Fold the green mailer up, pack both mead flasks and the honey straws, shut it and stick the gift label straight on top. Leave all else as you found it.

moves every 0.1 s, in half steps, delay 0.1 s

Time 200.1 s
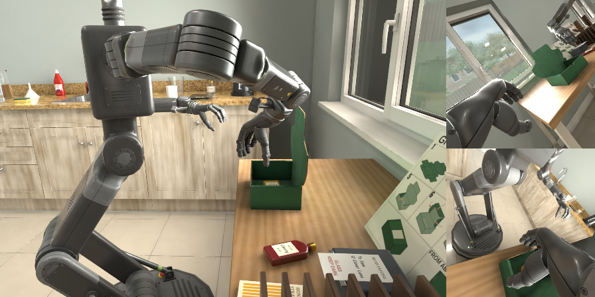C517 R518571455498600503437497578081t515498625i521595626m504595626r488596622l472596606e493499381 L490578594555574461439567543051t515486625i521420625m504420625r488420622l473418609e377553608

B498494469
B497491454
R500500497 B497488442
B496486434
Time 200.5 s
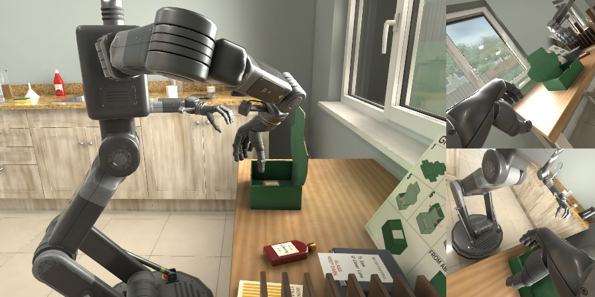C517 R512571440498600503448497585081t515498625i521595626m504595626r488596622l472596606e477499369 L502578581549574455446567550051t515486625i521420625m504420625r488420622l473418609e392553609

B495486431
B495486433
B496487438
B497489447
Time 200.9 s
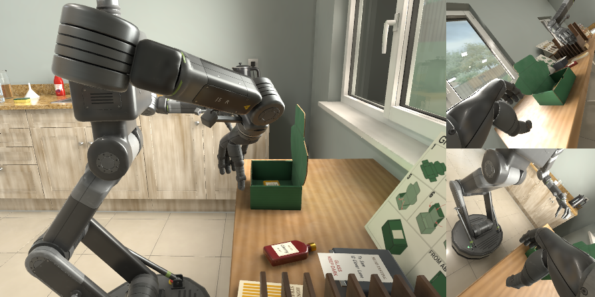C517 R498571416499600503466497594081t515498625i521595626m504595626r488596622l472596606e450499354 L517578556539574446457567560051t515486625i521420625m504420625r488420622l473418609e414553606

B498493462
B499496478
hold
hold
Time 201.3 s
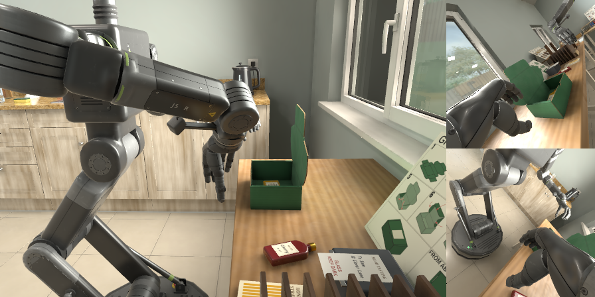C517 R492571408499600503474497596081t515498625i521595626m504595626r488596622l472596606e439499350 L521578546535574443462567564051t515486625i521420625m504420625r488420622l473418609e423553604

hold
hold
hold
R540520496
